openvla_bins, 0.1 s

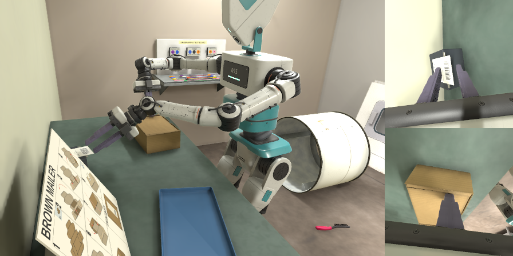R -199 -70 1386, 20 98 -10, 88 -13 45, 0. L -373 66 1051, -81 58 -5, 43 65 62, 37. Base. Camera 554, 4 -93 -37

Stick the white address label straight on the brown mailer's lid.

128 128 128 128 128 128 1 127 128 127 128 128 128 0 128 128 128
